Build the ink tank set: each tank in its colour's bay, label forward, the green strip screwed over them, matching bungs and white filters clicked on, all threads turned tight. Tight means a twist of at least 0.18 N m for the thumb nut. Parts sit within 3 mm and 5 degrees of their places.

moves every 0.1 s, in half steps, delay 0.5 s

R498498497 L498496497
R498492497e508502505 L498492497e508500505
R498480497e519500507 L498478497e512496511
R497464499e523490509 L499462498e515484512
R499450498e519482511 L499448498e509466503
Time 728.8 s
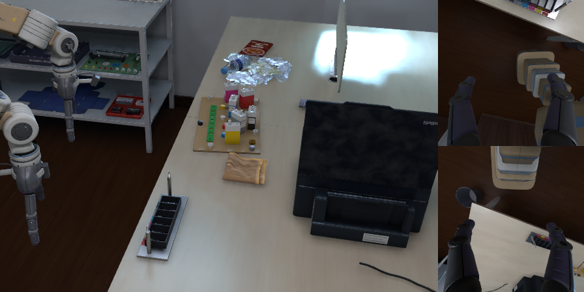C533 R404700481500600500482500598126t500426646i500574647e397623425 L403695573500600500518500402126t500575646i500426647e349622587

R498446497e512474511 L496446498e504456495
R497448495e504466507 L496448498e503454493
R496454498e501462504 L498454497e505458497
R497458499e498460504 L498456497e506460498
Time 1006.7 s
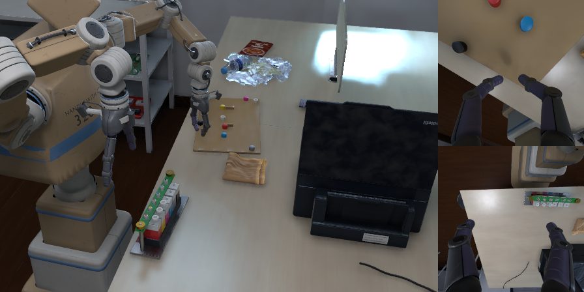C533 R448680508500600500524500597126t500426646i500574647e405606469 L488764681500600500554500416026t500521646i500478647e456663711

B489563499
B490561499
B491557499
B491552500
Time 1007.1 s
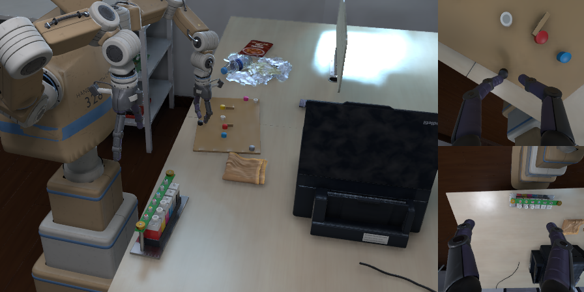C533 R449679533500600500524500597126t500426646i500574647e407606493 L490764706500600500554499416026t500521646i500478647e458663734

B492547500
B493540500
B494533499
B496525499
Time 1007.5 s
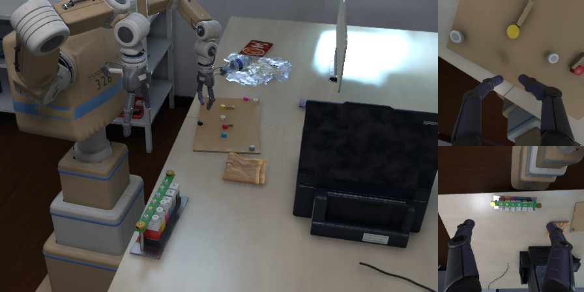C533 R452679560500600500524500597126t500426646i500574647e409606520 L493764733500600499553499415026t500521646i500478647e461663761

B497517500
B499508500
hold
hold
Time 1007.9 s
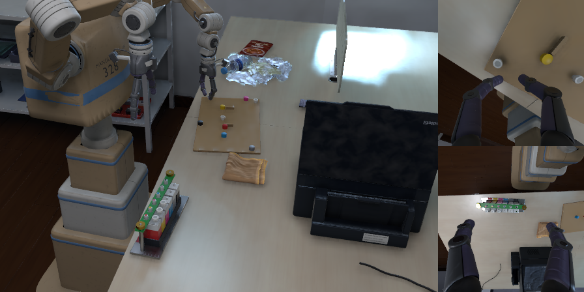C533 R453679578500600500525500597126t500426646i500574647e410606540 L494764752500600499553499415026t500521646i500478647e463663781

hold
hold
hold
hold
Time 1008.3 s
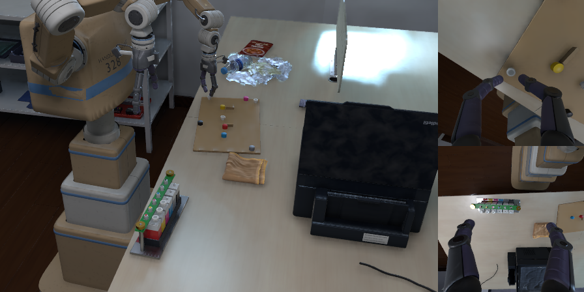C533 R453679584500600500525500597126t500426646i500574647e411606547 L495764758500600500553499415026t500521646i500478647e463663789

hold
hold
hold
hold
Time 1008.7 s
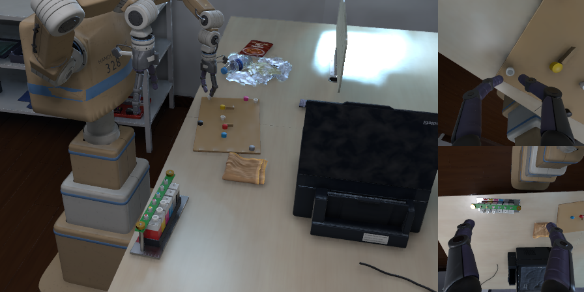C533 R453679584500600500525500597126t500426646i500574647e411606548 L495764757500600500553499415026t500521646i500478647e463663789

L502498503
L506502506
L504512502
L500522500
L499522498500498500500
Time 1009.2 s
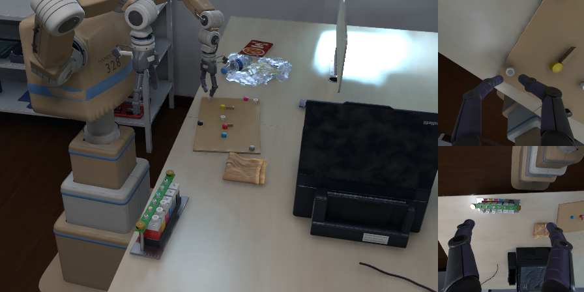C533 R453679584500600500525500597126t500426646i500574647e411606548 L495764757500600500553500415026t500521646i500478647e463663789

L499516498
L497506499
hold
hold
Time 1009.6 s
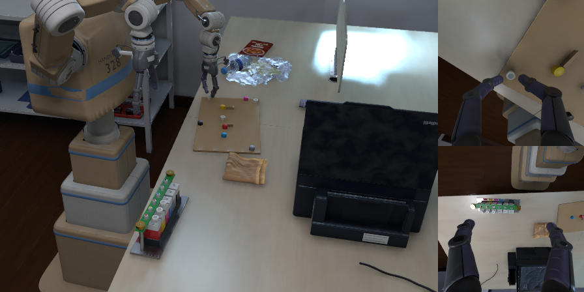C533 R453679584500600500525500597126t500426646i500574647e411606548 L496766758500600500553500415026t500521646i500478647e464664789

hold
L499496498502502499500t500494500i500506500
L499496498502504499500
L499496498500504500500t500494500
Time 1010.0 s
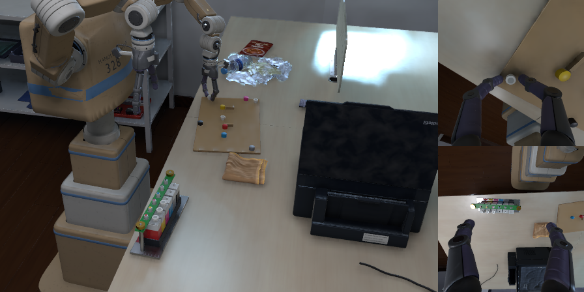C533 R453679584500600500525500597126t500426646i500574647e411606548 L496770758500600500554500416026t500521646i500478647e466665788

Lt500494500i500506500
L497498499500502500500t500498499i500503499
L497498499500504500500t500496498i500506497
L497496499500504500500i500506497
L498492497500504500500t500495498i500507498
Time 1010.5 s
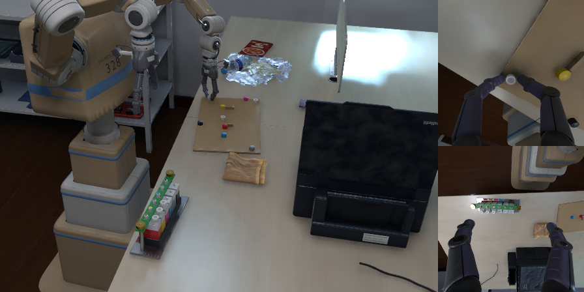C533 R453679584500600500525500597126t500426646i500574647e411606548 L496769758500600500553500415019t500517646i500482647e466665788

L494478480500510500500
L490466459500518500500
L485464429502524499500
L479472409500526500500
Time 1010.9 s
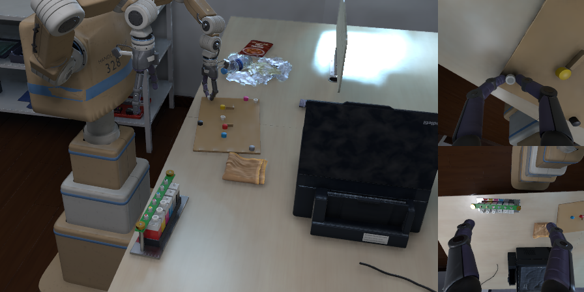C533 R453679584500600500525500597126t500426646i500574647e411606548 L496770758500600500551500414015t500515646i500484647e466665787

L476474397500530500500
R497498499 L475474395501534502500e569488434
L476474397501536502500
L476476397500536500500
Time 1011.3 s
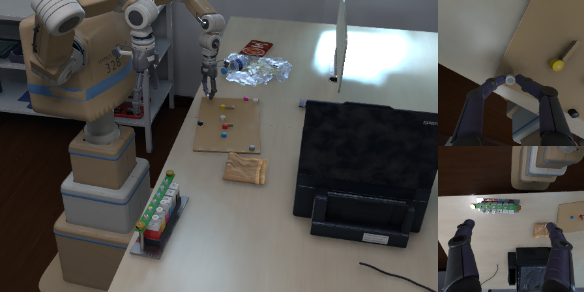C533 R453679584500600500525500597126t500426646i500574647e411606548 L495766754500600500544500410014t500515646i500484647e466664787

L477476398498538501500
L477474398498540501500
L476474397498540501500
L476476397500540500500e538486389
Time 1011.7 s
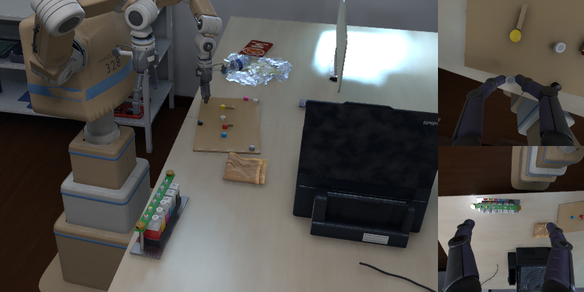C533 R453679584500600500525500597126t500426646i500574647e411606548 L491761734500600500523500403014t500515646i500484647e478663777

L477476395500540500500e529478383
L477476395500540500500e519470383
L477474398498540501500e504468388
L477474398498538501500e495472393
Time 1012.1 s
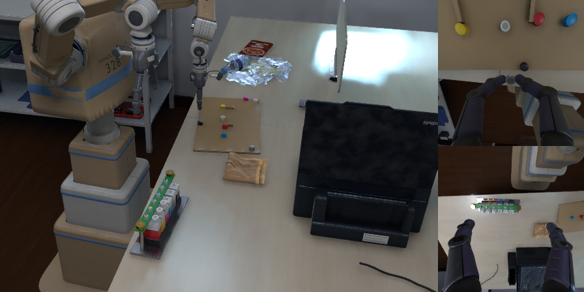C533 R453679584500600500525500597126t500426646i500574647e411606548 L486756712500600500495500400014t500515646i500484647e491661758

L476476401500536500500
L477474398500534500500
L477476398498532501500
L477476403498528501500
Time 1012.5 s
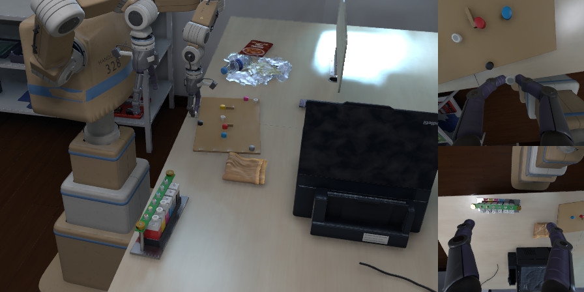C533 R453679584500600500525500597126t500426646i500574647e411606548 L482751690500600501466501406014t500515646i500484647e497657733

L480480422497524499500
L486484442497520499500
L492490469497512499500
hold
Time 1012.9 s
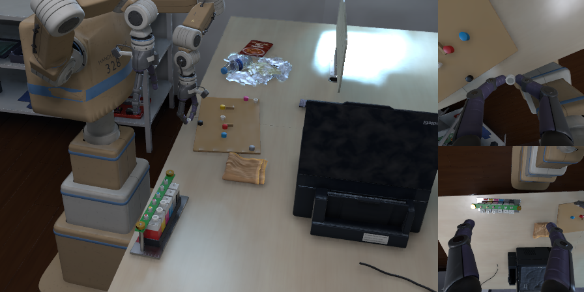C533 R453680584500600500525500597126t500426646i500574647e411606548 L477746668500600501442501418014t500515646i500484647e495652710

hold
L499498503
L498498501500500500500
B501495500
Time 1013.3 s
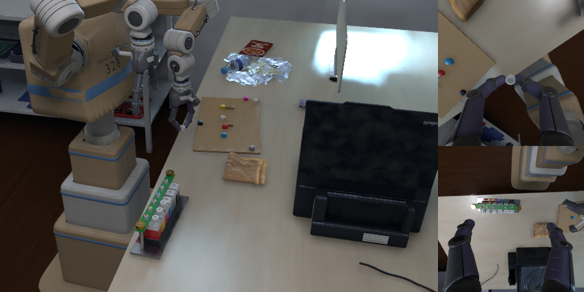C533 R453680584500600500525500597126t500426646i500574647e411606548 L473742650500600501428500431014t500515646i500484647e489650695

B503485500
B505474500
B507463500
L498498497 B509454500
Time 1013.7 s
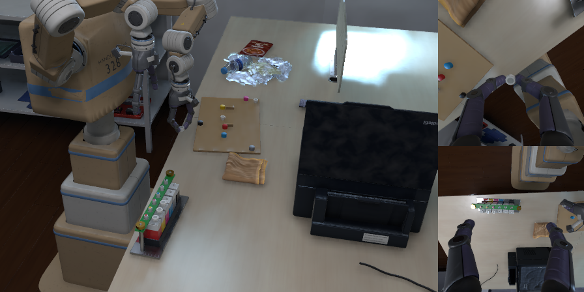C533 R453680584500600500525500597126t500426646i500574647e411606548 L473742648500600500427500432014t500515646i500484647e488649694

B511447500
B512441500
B512435501
B513433500
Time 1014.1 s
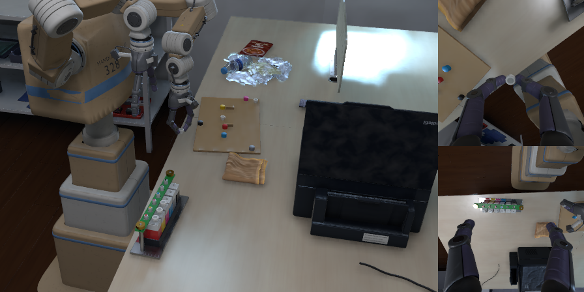C533 R453679579500600500525500597126t500426646i500574647e411606542 L473742643500600500427500432014t500515646i500484647e488649688

B513433500
B513434500
B512437500
B511442500
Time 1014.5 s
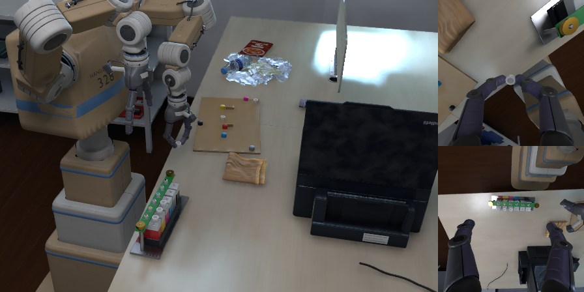C533 R452679556500600500525500597126t500426646i500574647e410606520 L472742621500600500427500432014t500515646i500484647e487649666

B510449500
B509457500
B507467500
B504477500
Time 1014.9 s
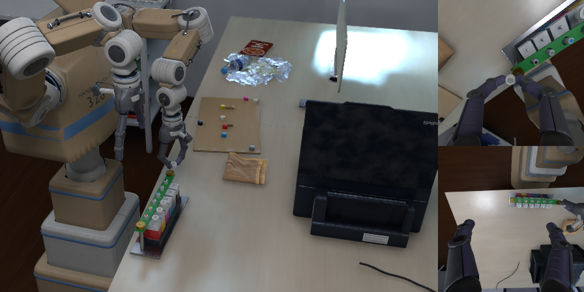C533 R450680526500600500525500597126t500426646i500574647e408606491 L470742591500600500427500432014t500515646i500484647e485649637

B502488500
hold
hold
hold
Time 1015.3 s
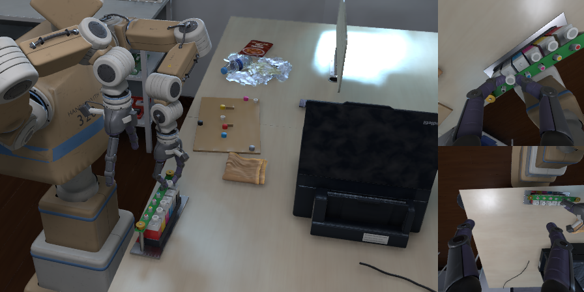C533 R449680504500600500525500597126t500426646i500574647e407606468 L469742569500600500427500432014t500515646i500484647e484649615

hold
hold
hold
hold
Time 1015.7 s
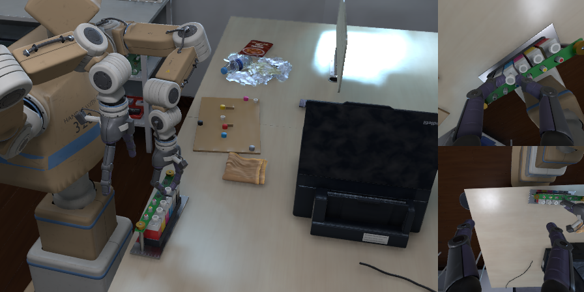C533 R448679498500600500525500597126t500426646i500574647e407606462 L468742563500600500427500432014t500515646i500484647e484649609

hold
hold
hold
hold
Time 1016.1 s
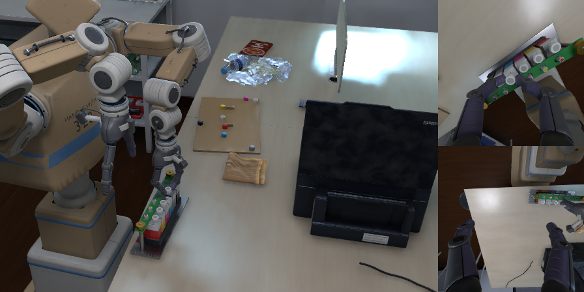C533 R449680498500600500525500597126t500426646i500574647e406606462 L468742563500600500427500432014t500515646i500484647e483649608

hold
hold
L499498506
hold
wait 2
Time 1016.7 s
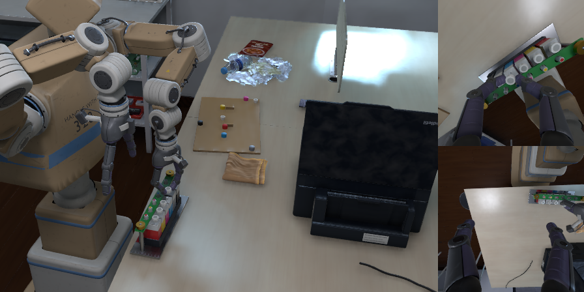C533 R449680498500600500525500597126t500426646i500574647e406606462 L468742563500600500427500432014t500515646i500484647e483649608

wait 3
L493500507
L489502509
L493508507
L496514505
L497516502
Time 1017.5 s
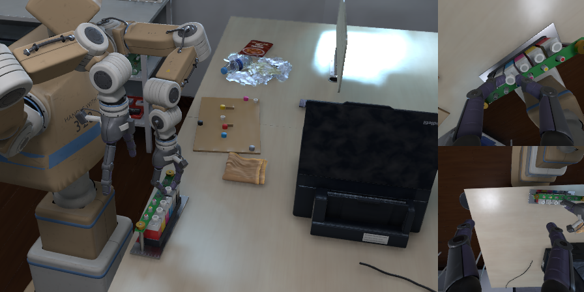C533 R449680498500600500525500597126t500426646i500574647e406606462 L468742563500600500427500432014t500515646i500484647e483649609

L499514503
L499514503
L499512503
L498510501
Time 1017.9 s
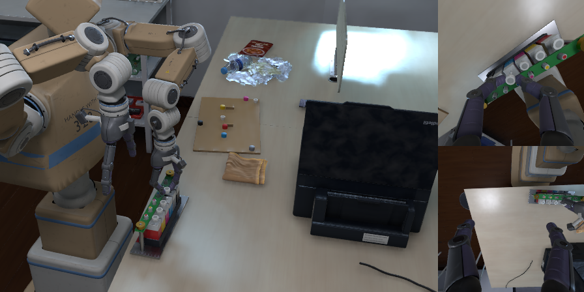C533 R449680498500600500525500597126t500426646i500574647e406606462 L467744564500600500427500432014t500515646i500484647e484650609

L499506503
L498502504
hold
hold
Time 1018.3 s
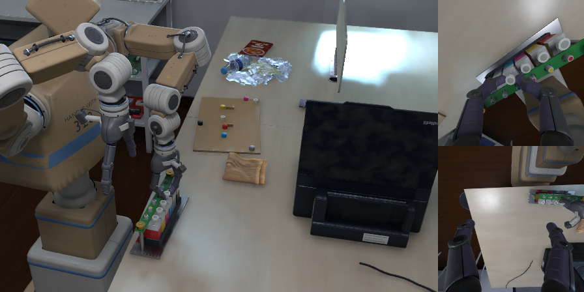C533 R449680498500600500525500597126t500426646i500574647e406606462 L467748564500600500427500432014t500515646i500484647e484653608

Lt500497499i500506498
L498498501500498500500t500499500i500502500
L498498501500496500500t500501500i500499500
L498494504500496500500t500503500i500497500
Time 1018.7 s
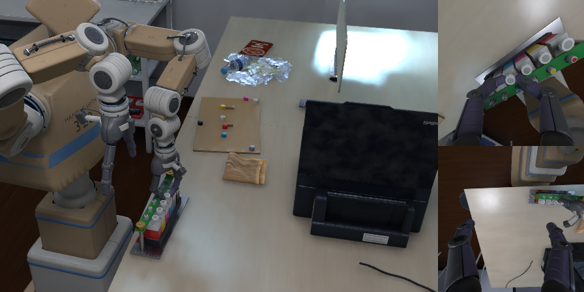C533 R449680498500600500525500597126t500426646i500574647e406606462 L467749564500600500427500432014t500515646i500484647e484654608

L502474513500494500500t500505500i500495500
L505454530500492500500t500507500i500494499
L516458561500484500500t500505500i500497500e517452556
L523478590500478500500t500502500e523460580
L527490604500472500500
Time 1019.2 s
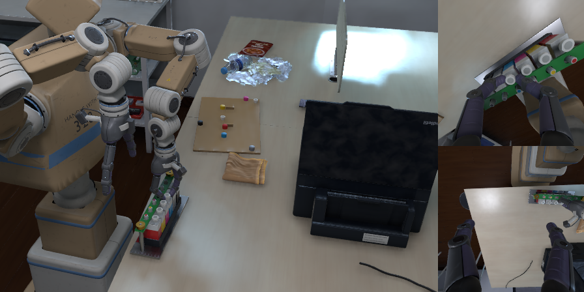C533 R449680498500600500525500597126t500426646i500574647e406606462 L467749564500600500428500431015t500515646i500483647e484654608

L528496608500468500500i500501500
L526500607501466502500
L526502607501462502500
L526508607502460499500
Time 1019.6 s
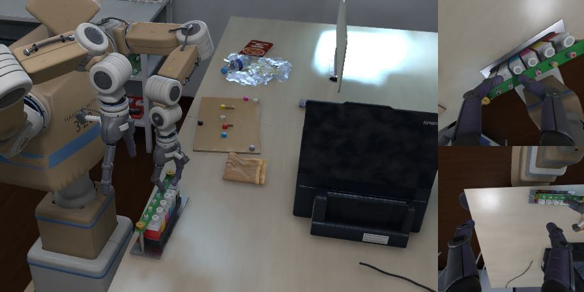C533 R449680498500600500525500597126t500426646i500574647e406606462 L469742571500600500433500426027t500522646i500478647e486648615

L525514605502460499500
L525518605502458499500e483514606
L526518602500456500500e472522607
L527518604500452500500
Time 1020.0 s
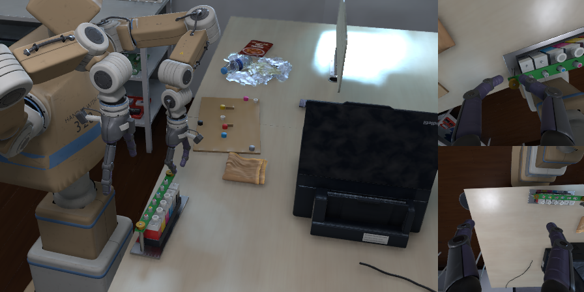C533 R449680498500600500525500597126t500426646i500574647e406606462 L475742593500600499451499413027t500522646i500479647e491646637

L528518606501452502500
L528516606502452499500
R497498499 L527516604502452499500
L526516602502452499500
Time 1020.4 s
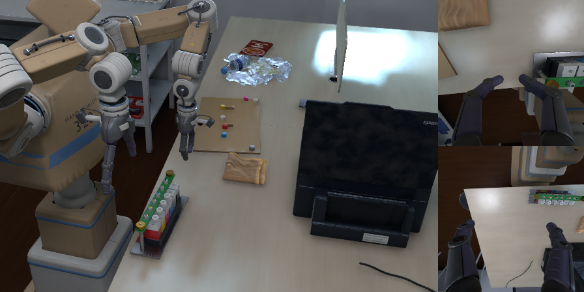C533 R449679498500600500525500597126t500426646i500574647e406606462 L481745615500600500479500402027t500522646i500479647e489649661

L525516601502454499500
L526516602502454499500
L526516602502454499500e453510538
L526516602502454499500
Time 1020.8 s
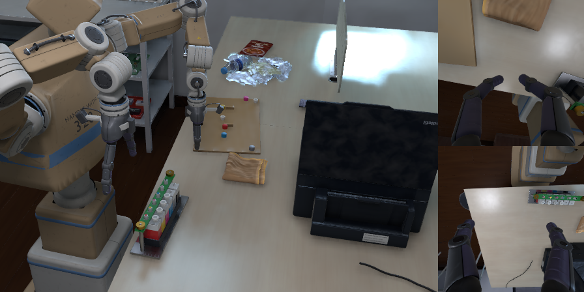C533 R449679498500600500525500597126t500426646i500574647e406606462 L487749637500600499515499401027t500522646i500479647e479654684

L528516601502454499500
L526516602502456499500
L527516604502460499500
L529516603502462499500
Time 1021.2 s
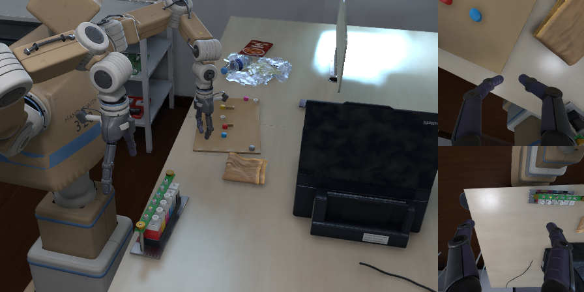C533 R449679498500600500525500597126t500426646i500574647e406606462 L493753659500600499548500412027t500522646i500479647e466658698

L527516600502464499500
L527514600502466499500
L526514595502470499500
L521512580503474498500
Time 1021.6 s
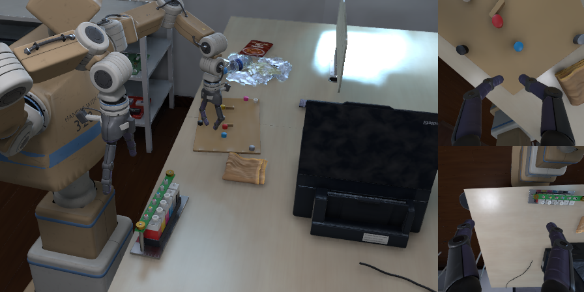C533 R449679499500600500525500597126t500426646i500574647e406606462 L499757681499600499574500433027t500522646i500479647e458660704

L516508561503476498500
L509500532
hold
L499496498
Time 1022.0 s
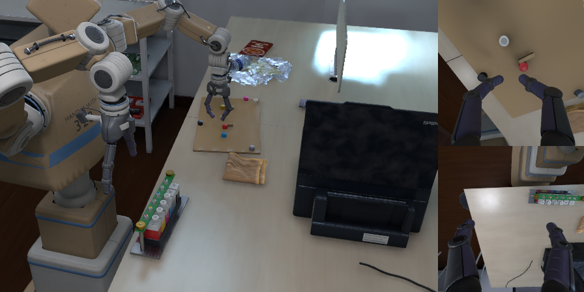C533 R449679499500600500525500597126t500426646i500574647e406606462 L505761704499600499589500455027t500522646i500479647e459662703

hold
hold
hold
L498496497
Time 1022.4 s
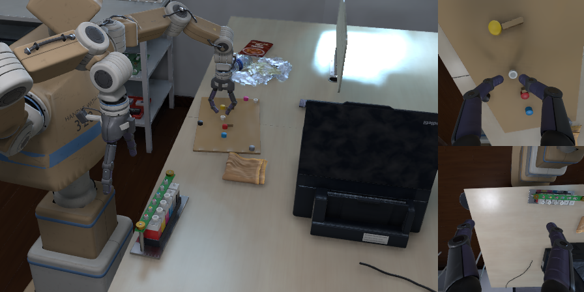C533 R449679499500600500525500597126t500426646i500574647e406606462 L509764717500600500595500470027t500522646i500479647e464665699

L497496495500498500500
hold
L498496497
hold
hold
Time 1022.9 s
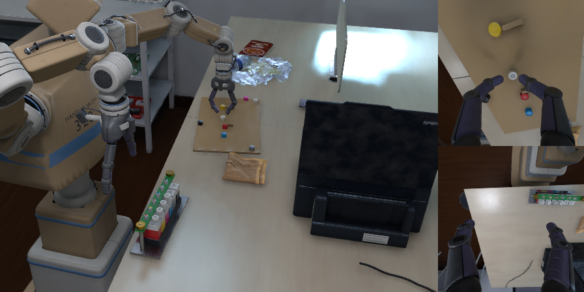C533 R449679499500600500525500597126t500426646i500574647e406606462 L509764717500600500595500470027t500522646i500479647e464665699

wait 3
L501510497
L502524496
L501524497
L499516498
L496506498
